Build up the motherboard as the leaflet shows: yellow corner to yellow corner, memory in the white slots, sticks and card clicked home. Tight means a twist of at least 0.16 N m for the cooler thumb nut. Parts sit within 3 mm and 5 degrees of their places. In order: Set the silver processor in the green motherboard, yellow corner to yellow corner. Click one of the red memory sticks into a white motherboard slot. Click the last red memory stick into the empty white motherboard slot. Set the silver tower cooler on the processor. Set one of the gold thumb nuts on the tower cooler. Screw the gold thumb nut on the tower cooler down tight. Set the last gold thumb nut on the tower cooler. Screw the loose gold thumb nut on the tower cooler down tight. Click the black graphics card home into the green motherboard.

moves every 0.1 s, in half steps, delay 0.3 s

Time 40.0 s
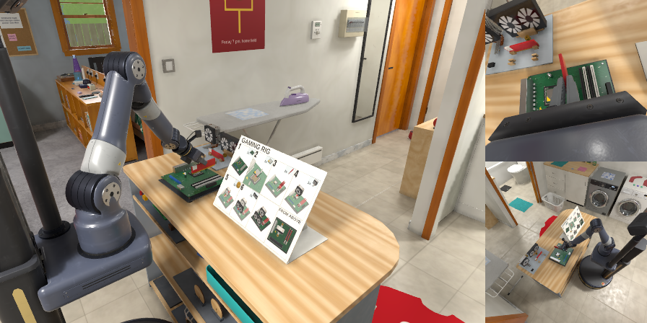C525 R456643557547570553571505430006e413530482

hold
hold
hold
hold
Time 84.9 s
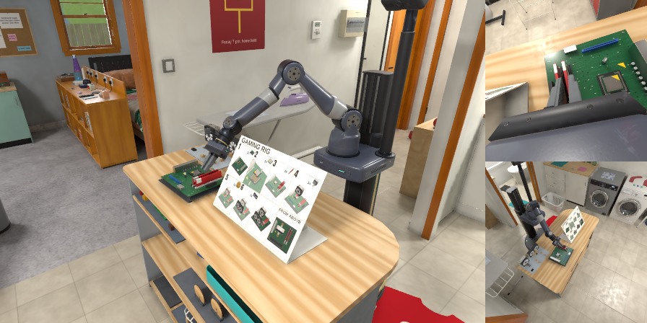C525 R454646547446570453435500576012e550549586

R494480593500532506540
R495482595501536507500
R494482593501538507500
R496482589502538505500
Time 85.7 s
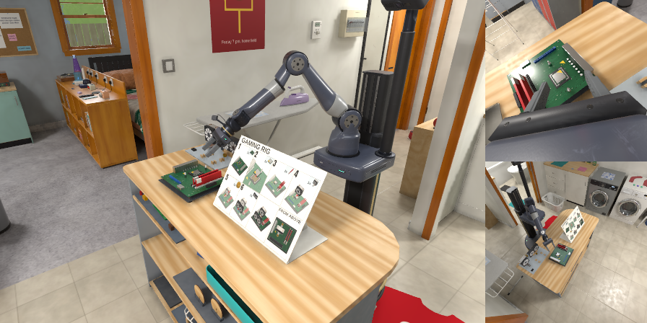C525 R452638581426565482473496596072e556541595

R497484581506538502500
R499486582504538500500
R499486582503536497500
R502484581502536496500
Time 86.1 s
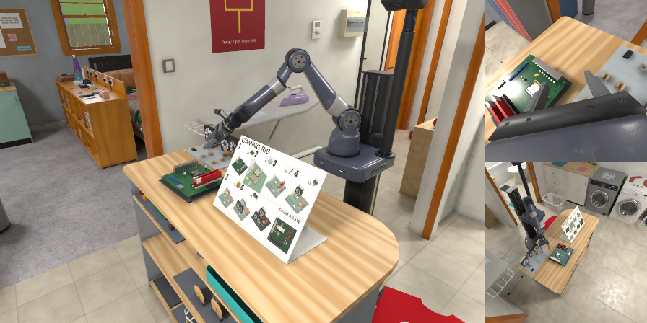C525 R451634599422563506501492600072e558539598

R503486581502538496500
R501484582500538496500
R501486582496538494500
R503486583493538495500
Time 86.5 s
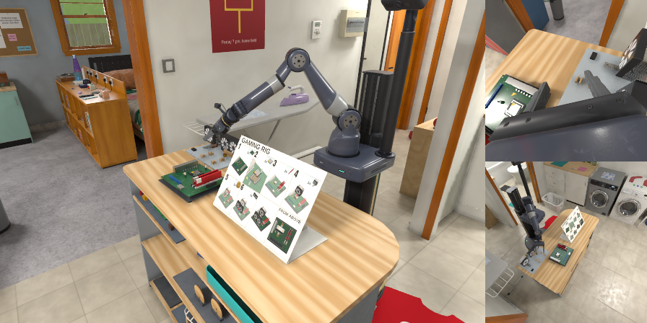C525 R451631617428564528528490595072e558538600

R503484583492536494500
R503482588492534494500
R502482594489534495500
R504482597486534498500
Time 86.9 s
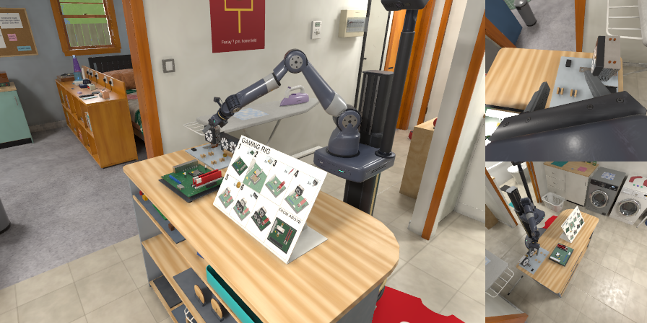C525 R451627635441568544553492584072e557540604

R503488594486530498500
R501498582487524499500
R501512555492516499500
R502522522495508496500
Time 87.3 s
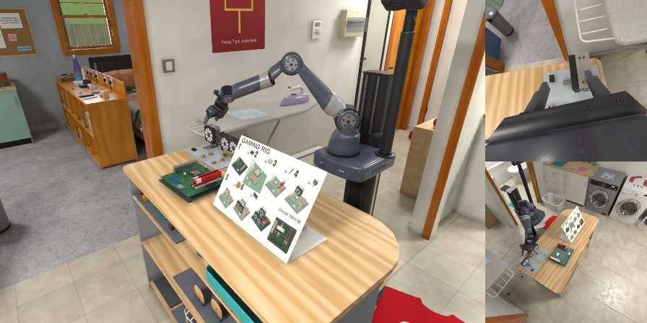C525 R452624654454573550571496570072e554543611

R501518503499502497500
hold
hold
hold
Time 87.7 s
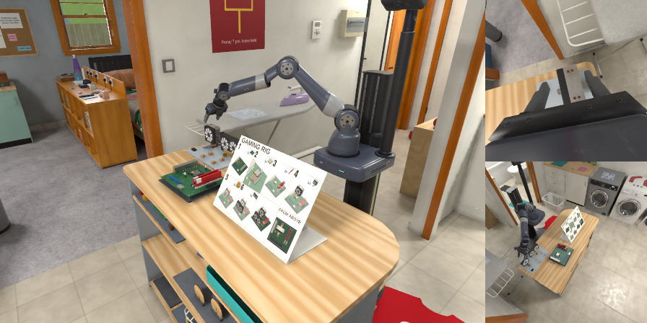C525 R452625666462578550579500561072e551548617

hold
R501512503
R501524503499500502500
R501540503
R501550503
R501554503
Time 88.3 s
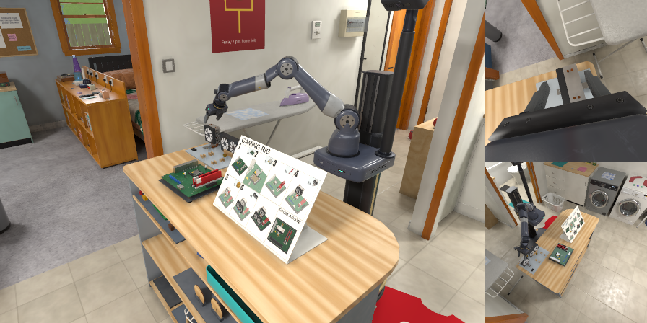C525 R452627666462578550579499561072e551549617

R500550500
R500538500
R501526498
R501512498
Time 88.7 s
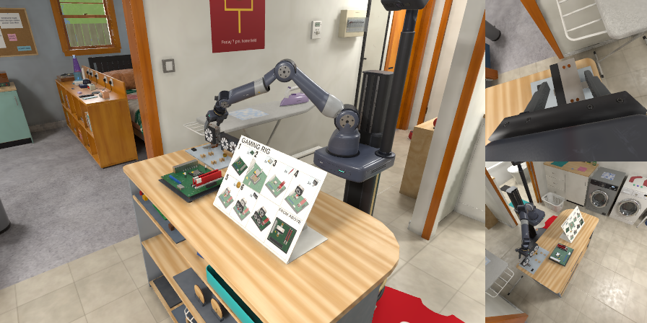C525 R452637666462578550579500561072e548553618

hold
R502502501
hold
hold
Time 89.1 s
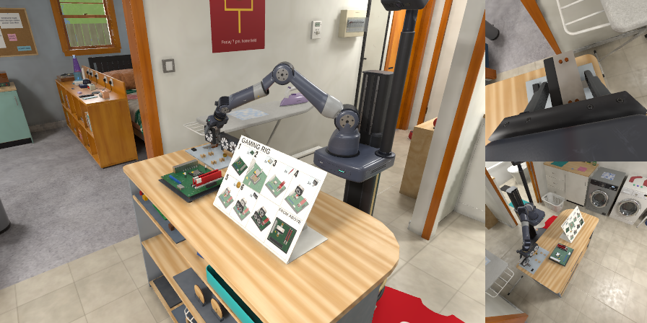C525 R452643666462578550579500561072e547555618

hold
R500500500500500500460
R500500500500500500460
R502502501500500500460
R503502499500500500460
R501502498500500500460
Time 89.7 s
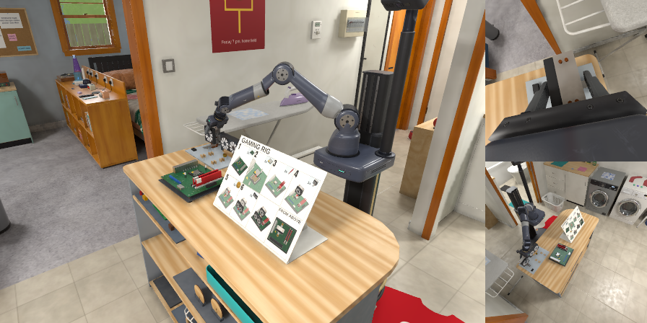C525 R452642666462578550579500561064e547555618

R501502498500500500490
R500502500497500501490
R500502500497500501490
hold
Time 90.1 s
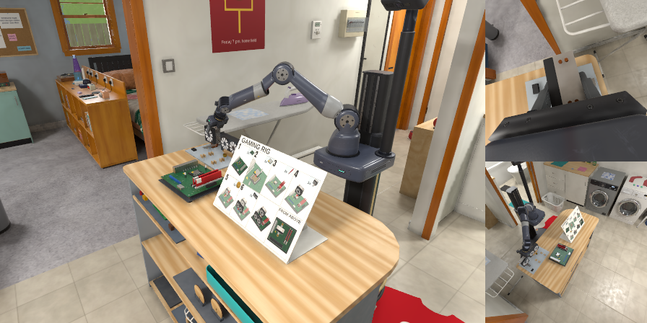C525 R452642666462578550579500561052e547555618

R501502498
hold
hold
hold
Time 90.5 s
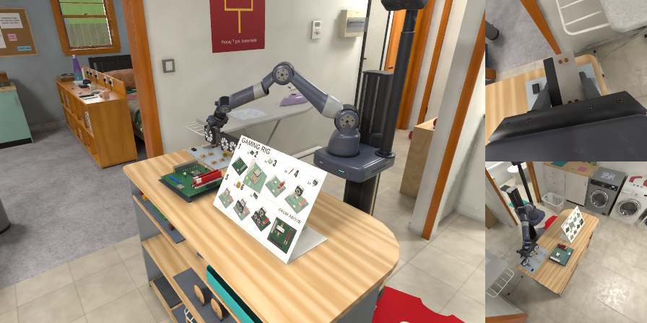C525 R452642666462578550579500561052e547555619

R501490498
R501474498
R500446500
R500426500
R500416494
R499414487
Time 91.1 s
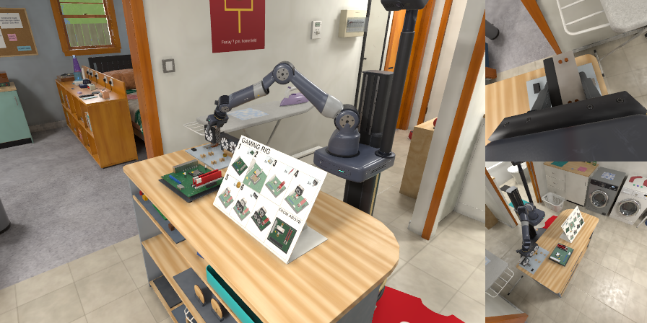C525 R452640666462578549579501561052e547554618

R498424467
R494432446502498501500
R491454421
R490474407500498500500
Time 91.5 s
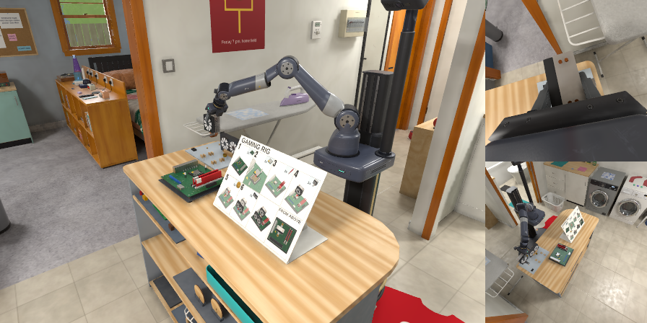C525 R452623665462578549579501561052e552548617

R489492400
R489498400500498500500
R489500400
R490500399500498500500
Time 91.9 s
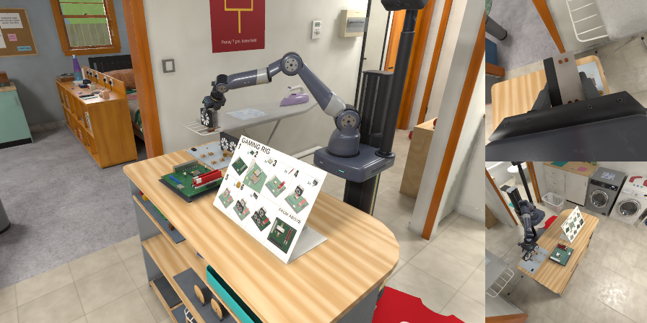C525 R450613649461578549579500562052e554543609

R490500399498498499500
R490500399498498499500
R488500398500498500500
R488500398500498500500
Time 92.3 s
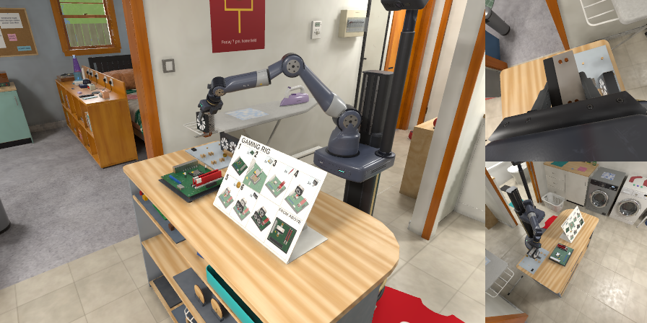C525 R448612630461578549578500563052e553544599

R489500400500498500500
R490500399500498500500
R489500400500498500500
R487504400500496500500
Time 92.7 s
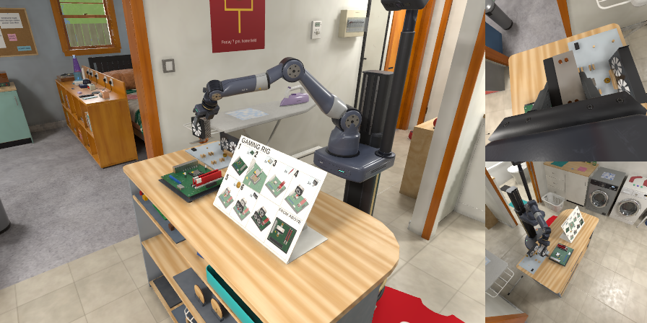C525 R445613605461579548577500564052e550548589

R490520409
R492538419
R493558443
R496566468
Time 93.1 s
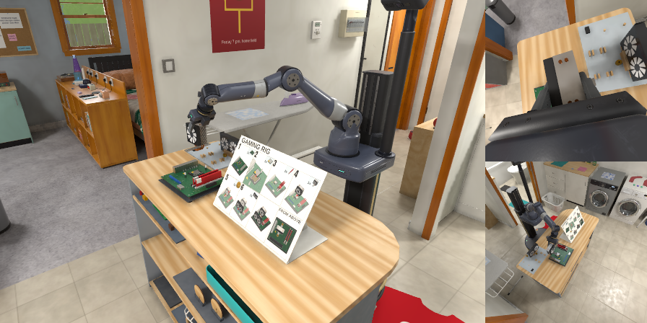C525 R442613582460579547576500565052e547556578

R500554489
R502534496
R502514501
R502504501
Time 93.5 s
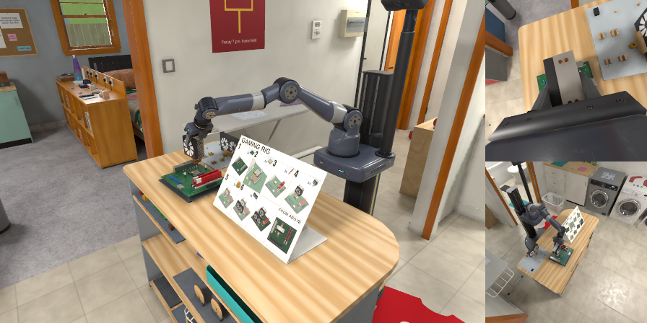C525 R441624569460579547576500565052e543566571

hold
hold
hold
hold
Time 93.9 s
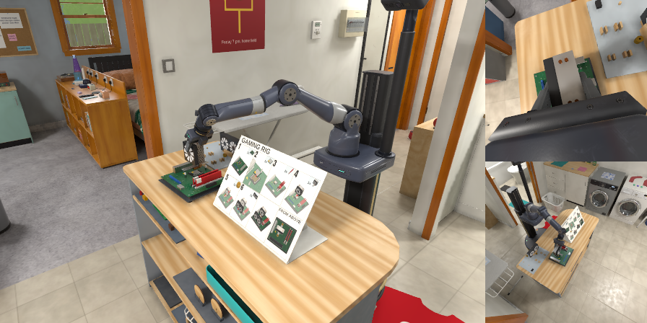C525 R441629569460579547576500565052e543567570

hold
R501498503
hold
R502498501
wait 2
R501502503
R503504503499500502500
R503508503
R503510503
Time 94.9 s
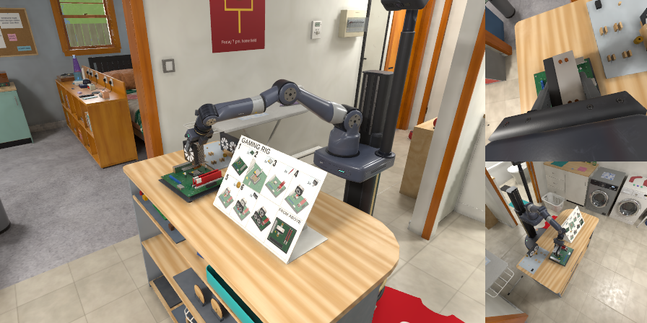C525 R441629569460579547576500565052e543567571

R501510503
R502508501
R502506501
R502506501
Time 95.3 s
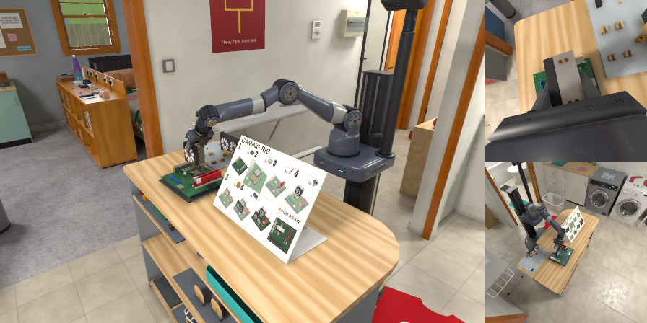C525 R441631570459579547576501565052e543567571

R502506501
R502506501
hold
hold
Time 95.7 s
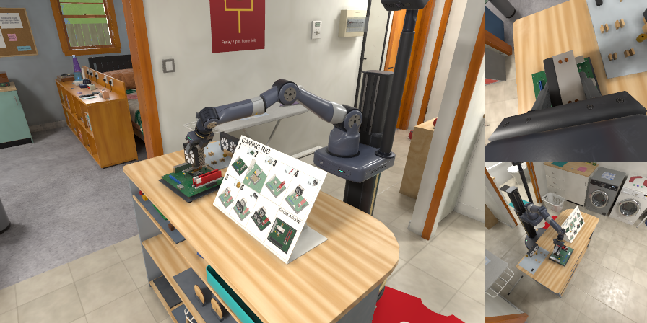C525 R441632570459579547576500565052e543567571

hold
R502504501
R502508501
R502510501
R501508498
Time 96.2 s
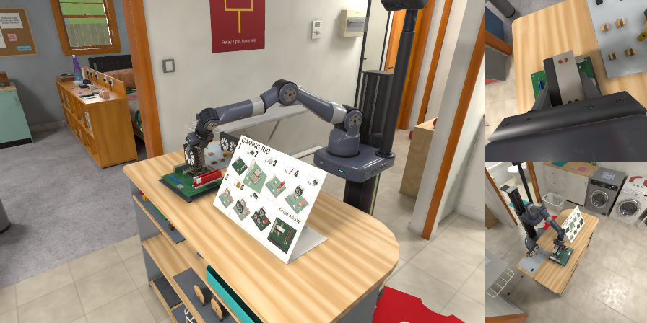C525 R441633570459579547576500565052e543568571

hold
R502502501
hold
hold
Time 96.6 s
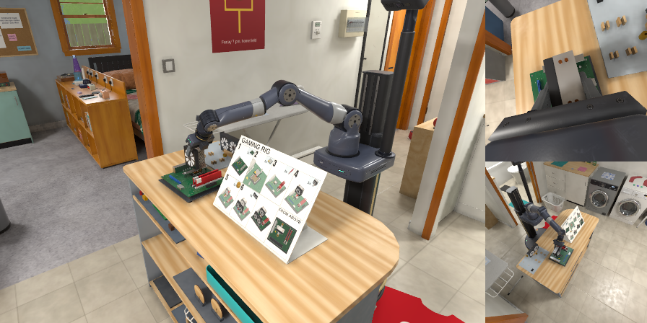C525 R441635570459579547576501565052e542568571

R502502501498500499511
hold
hold
hold
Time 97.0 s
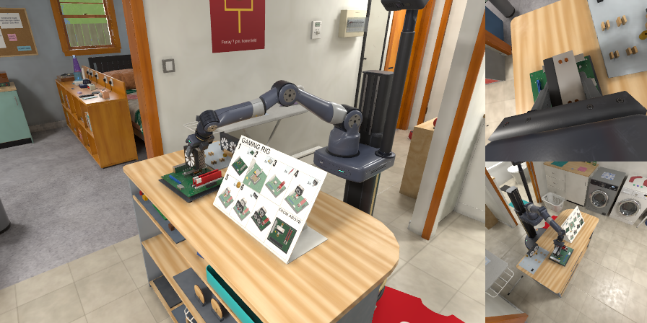C525 R441635570459578547576500565052e542568571

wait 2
R500492500
R502480501
R502462501
R502452501
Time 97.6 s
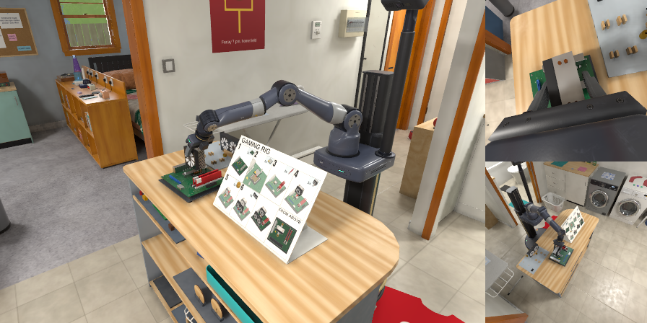C525 R441635570459579546576501565063e542568571

R501458503
R499474502
R500488500
hold
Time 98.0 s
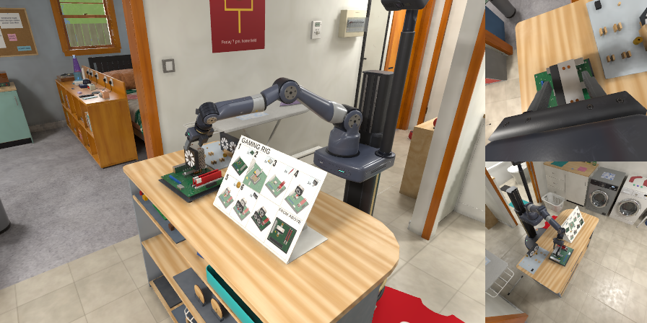C525 R441627570459579546576501565063e543566571

R502500501
hold
R501500503499500502475
R504494510
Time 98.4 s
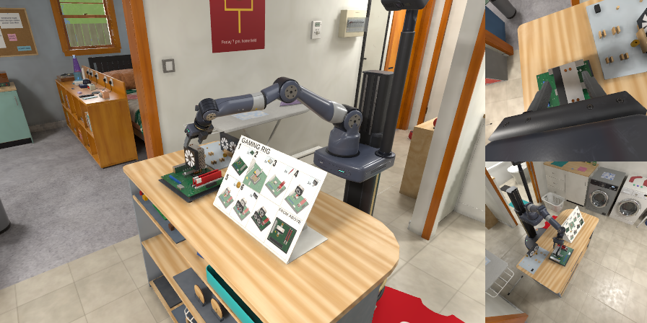C525 R441624570460579546576501565063e544565571

R510486523502498501500
R520476547504498502500
R526468569507496503500
R532466586514490503500
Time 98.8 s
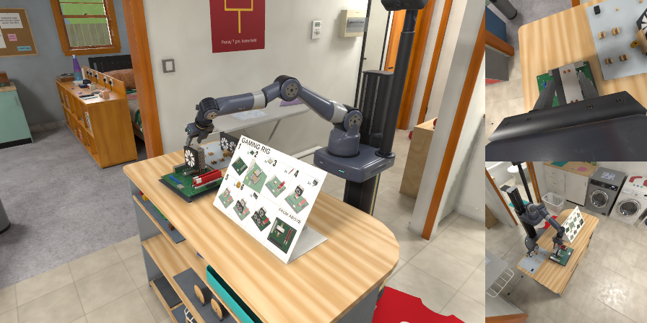C525 R441623571459579546576501566043e544563572

R533476594519482506500
R530486590520476508500
R528494580520472508500
R527498576519470508500
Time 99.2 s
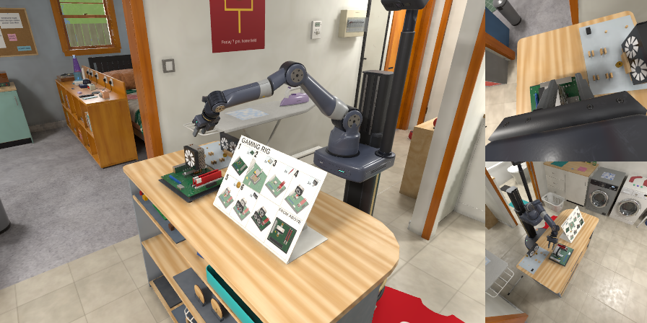C525 R447616587454574549571498570038e551550579

R525498571514468508500
R524500568512466507500
R522500563510466506500
R524500564507464505500
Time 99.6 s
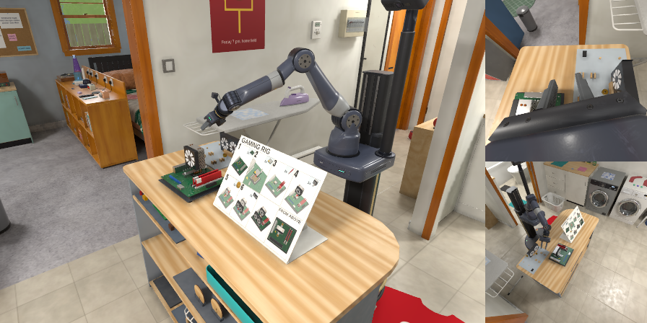C525 R452615603441565548557491581038e561537588

R524500564505464504500
R525500564503464503500
R525500564503464503500
R527500567501464503500
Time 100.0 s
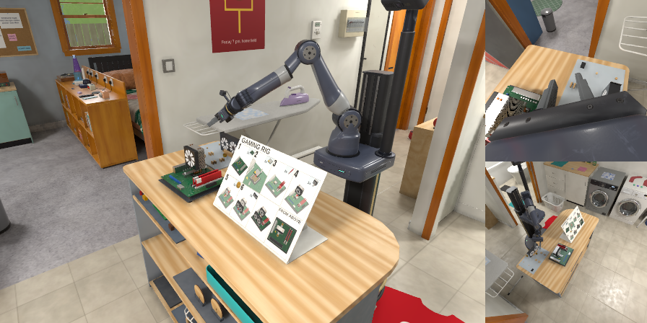C525 R457614619426558533531487594038e568530598

R528504568500464500500
R531506571499462497500
R532512574498462495500
R533528572497466490500
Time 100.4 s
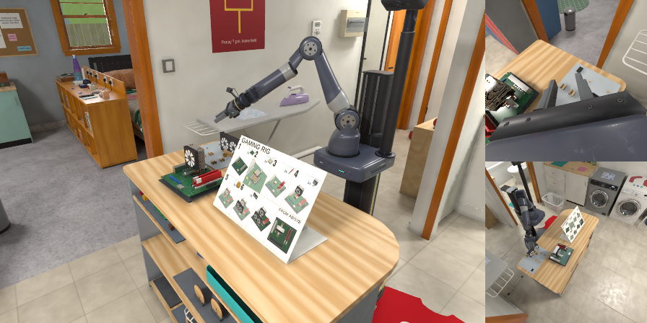C525 R463614633418556512505486599038e574527609

R531546567496468488500
R526568554493470484500
R520582536492472482500
R514590519492476484500
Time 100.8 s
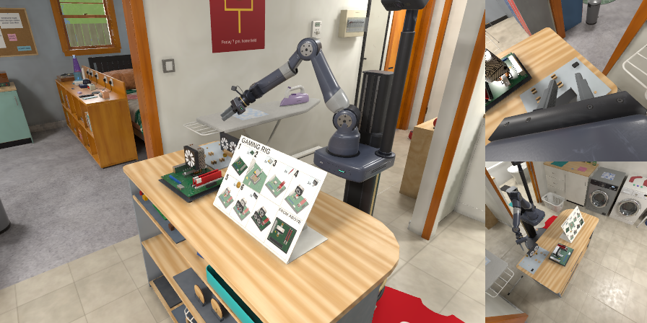C525 R470619649422561489477488597038e575529622

R508590506495484487500
R504590500497492492500
R500580500
R500562500
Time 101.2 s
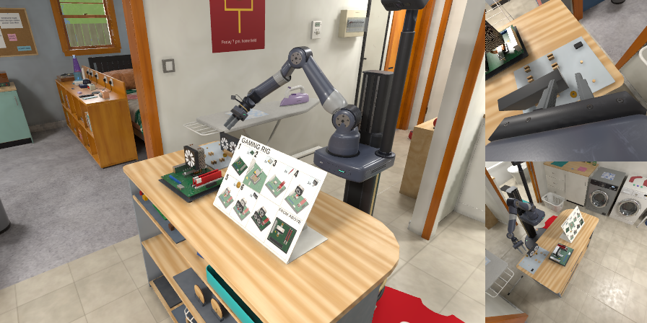C525 R474636656433569471458497591038e568539635

R500538500
R500520500
hold
hold
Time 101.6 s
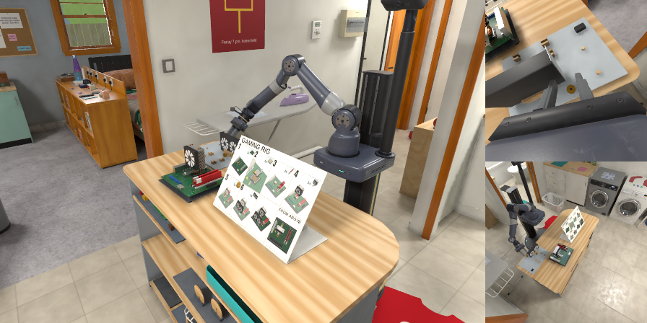C525 R474651656436570469456499590038e561549640

hold
R501502498
hold
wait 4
R501502498
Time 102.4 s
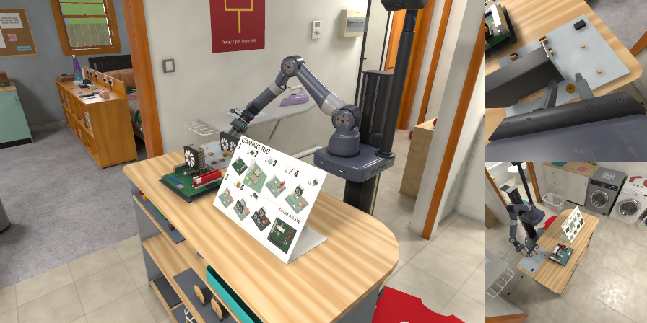C525 R474653656436570469456499590038e560550641

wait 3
R502512501
R501522503501500498500
R501536503
R500542500
R500536500
R500526500498500499500
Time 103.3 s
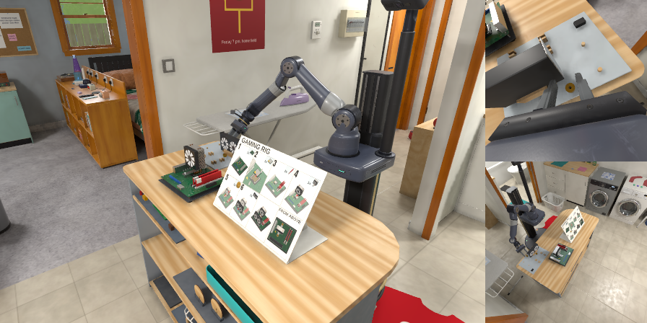C525 R474655656436570469456499590038e560551641

R502514501
R502506501500500500500
hold
hold
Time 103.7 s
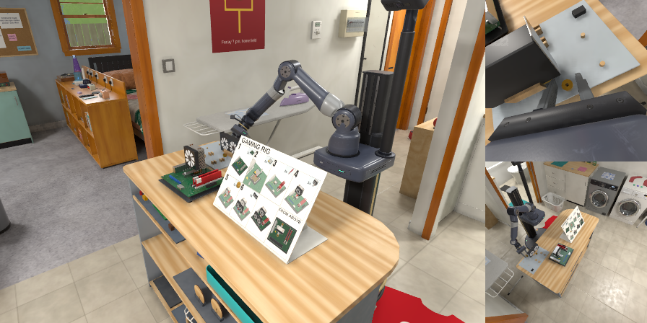C525 R474662656436571469456500590038e557556643

R501502498500500500494
hold
R501502498500500500494
R500500500500500500494
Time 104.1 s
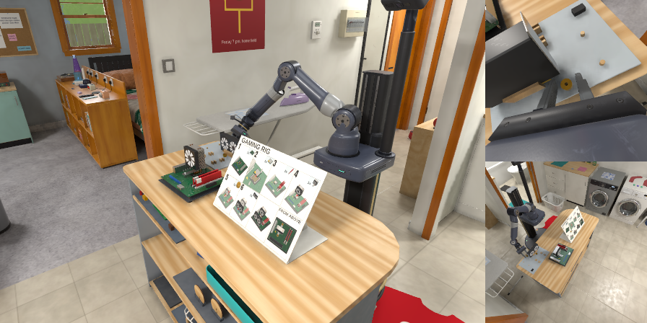C525 R474663656436571469456500590038e557556643

R500500500500500500494
R500502500500500500494
R500502500500500500494
R500502500500500500494
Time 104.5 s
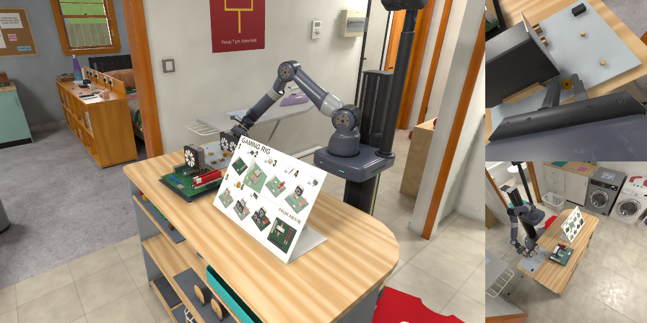C525 R474663656436571469456500590023e557556643

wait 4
R503490499
R503476499
R501452498
R500432500
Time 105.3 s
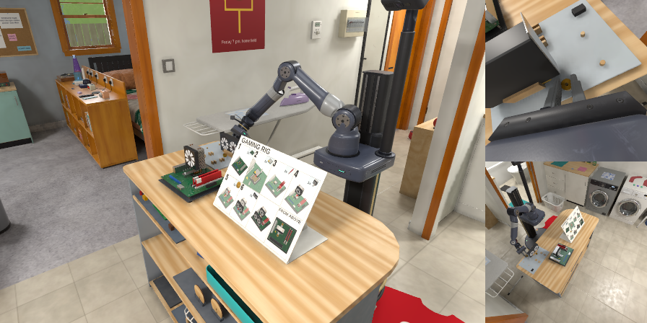C525 R474663656437571469456500590020e557556643

R501422498
R501418498
R500416496500498500500
R498418488
